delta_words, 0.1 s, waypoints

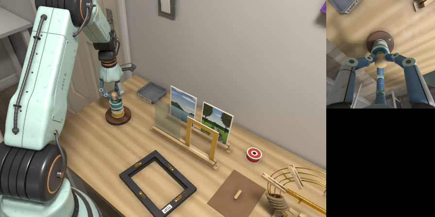R -209 710 866, 1 100 0, -25 0 -97, 23, tips 0 -19 146, 18 10 146, -17 9 146. Base. Camera 841, 0 67 74, 100 1 0

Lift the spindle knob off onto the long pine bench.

R left 19 up 13 near 19 cw 11 close 14t500516492i479487487m520490488 B500500500
